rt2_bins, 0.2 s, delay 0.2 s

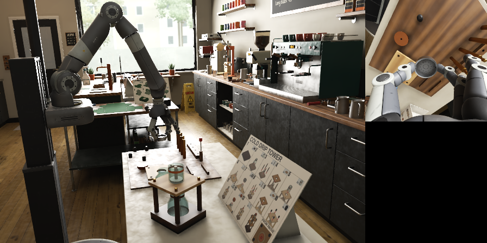R 501 12 956, 3 1 -100, 88 48 3, 48, tips 0 -37 175, 30 98 175, 0 34 178, -30 99 175. Base. Camera 119 -1527 1427, 30 92 -25, 95 -32 -4

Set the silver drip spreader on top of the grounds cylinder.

0 123 91 139 128 128 127 199 128 128 128 128 127 128 128 128 128 128 127 128 128 128 128
